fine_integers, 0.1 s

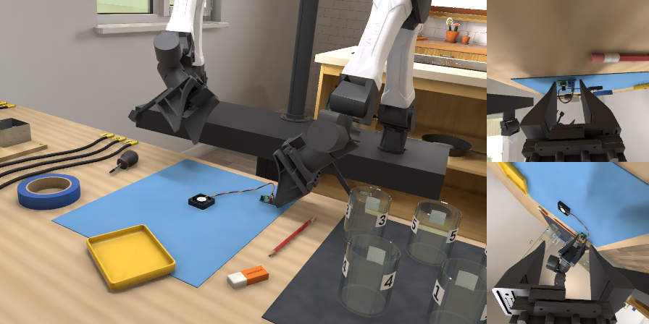R 397 -101 100, 44 76 -48, -82 12 -56, 75. L 404 146 13, 9 -74 -67, 99 11 1, 39. Camera 1168 406 404, -84 -39 -37, -45 89 7
39652,-10052,9974,-15907,13430,2217,7500,40430,14649,1317,16194,17978,-7041,3943

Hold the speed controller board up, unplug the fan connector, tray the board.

39671,-10059,9986,-15905,13425,2214,7500,40463,14645,1323,16192,17966,-7029,2842
